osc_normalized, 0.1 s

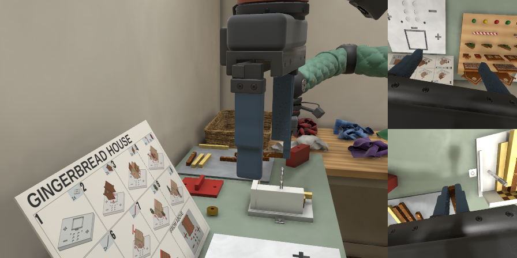R 635 -75 104, 0 0 -100, -21 98 0, 12. L 519 631 347, 0 0 -100, 0 100 0, 110. Base. Camera 436 968 453, 42 -87 -25, -90 -43 -2

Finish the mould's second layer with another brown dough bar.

[-0.100, 0.092, 0.040, 0.000, 0.000, 0.000, 0.80, 0.001, 0.003, -0.002, 0.000, 0.000, 0.000, -1.00, 0.000, 0.000, 0.000]
